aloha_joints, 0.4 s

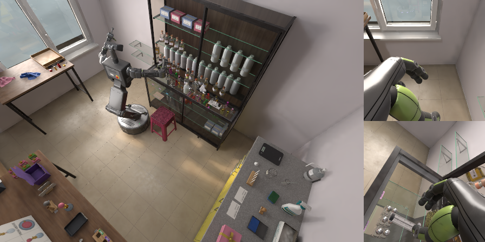R joints 84 61 -93 87 116 -56 -57, 506 -273 116, 4 -2 -100, 32 95 0, 36, tips 15 22 124, 24 72 125, 6 72 125, -10 40 66, -21 39 60. L joints 49 50 -9 97 12 -110 97, 530 528 304, 58 3 -81, 11 -99 5, 62, tips 15 -8 124, 24 -85 125, 7 -85 125, -10 -40 66, -21 -39 59. Torso joints 437. Base. Camera -1101 -1362 1688, 51 22 -83, 46 -89 4
[0.862, 0.864, -0.154, 1.697, 0.213, -1.925, 1.693, 0.65, 0.015, -0.008, 0.124, 0.024, -0.085, 0.125, 0.007, -0.085, 0.125, -0.010, -0.040, 0.066, -0.021, -0.039, 0.059, 1.464, 1.059, -1.624, 1.520, 2.027, -0.972, -0.987, 0.37, 0.015, 0.022, 0.124, 0.024, 0.072, 0.125, 0.006, 0.072, 0.125, -0.010, 0.040, 0.066, -0.021, 0.039, 0.060, 0.437, 0.000, 0.000, 0.000]

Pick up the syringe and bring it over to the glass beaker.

[0.862, 0.863, -0.155, 1.696, 0.212, -1.924, 1.693, 0.65, 0.015, -0.008, 0.124, 0.024, -0.085, 0.125, 0.007, -0.085, 0.125, -0.010, -0.040, 0.066, -0.021, -0.039, 0.059, 1.363, 1.033, -1.622, 1.493, 2.018, -0.901, -1.050, 0.37, 0.015, 0.021, 0.124, 0.024, 0.073, 0.125, 0.006, 0.072, 0.125, -0.010, 0.040, 0.066, -0.021, 0.039, 0.060, 0.437, 0.000, 0.000, 0.000]
